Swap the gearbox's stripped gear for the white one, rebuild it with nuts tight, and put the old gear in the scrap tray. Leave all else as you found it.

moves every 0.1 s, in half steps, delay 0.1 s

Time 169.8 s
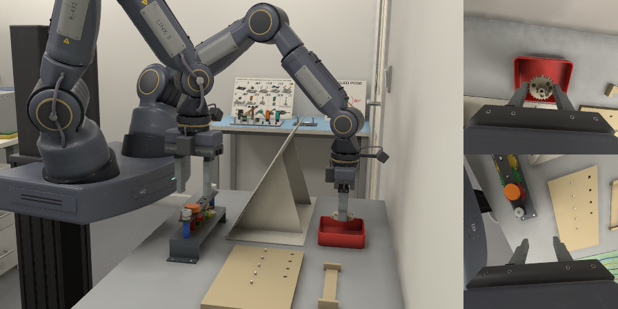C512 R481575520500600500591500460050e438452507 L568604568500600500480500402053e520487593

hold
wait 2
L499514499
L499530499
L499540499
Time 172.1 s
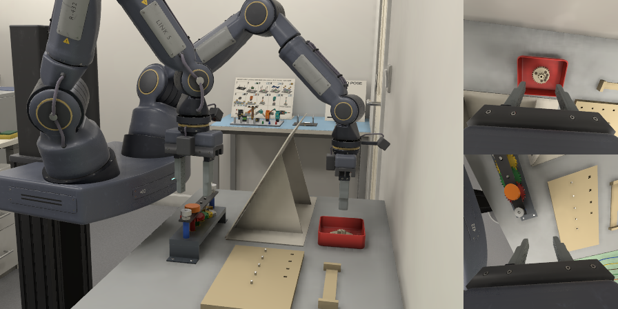C512 R481575520500600500591500460050e438452507 L568590568500600500481500402062e516479596

L497404500
L499410501
L499420501
L500440500
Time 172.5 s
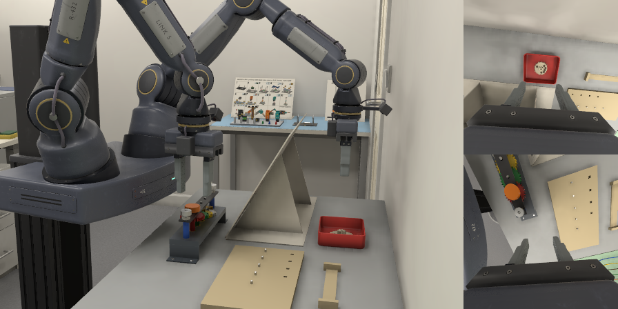C512 R481575520500600500591500460050e438452507 L568573568500600500480500402062e511472599

L499460499
L497480500
hold
L499498501
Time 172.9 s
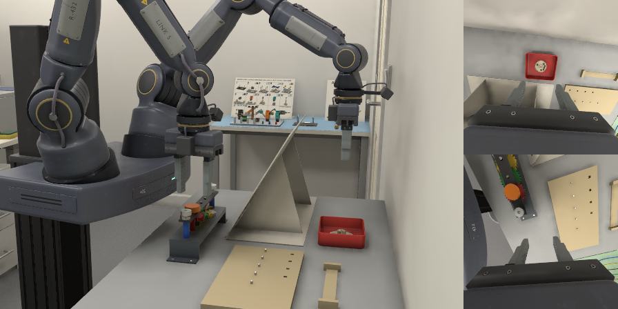C512 R481575520500600500591500460050e438452507 L568566568500600500480500402062e508469600

hold
hold
hold
hold
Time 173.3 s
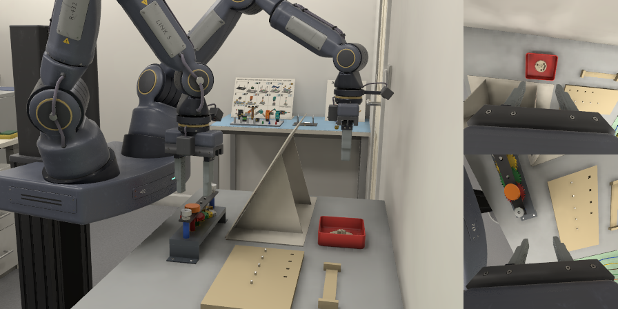C512 R481575520500600500591500460050e438452507 L568566568500600500480500402062e508469600

hold
hold
hold
hold
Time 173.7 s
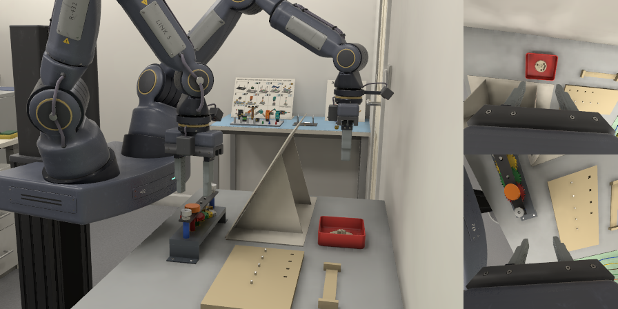C512 R481575520500600500591500460050e438452507 L568566568500600500480500402062e508469600

done
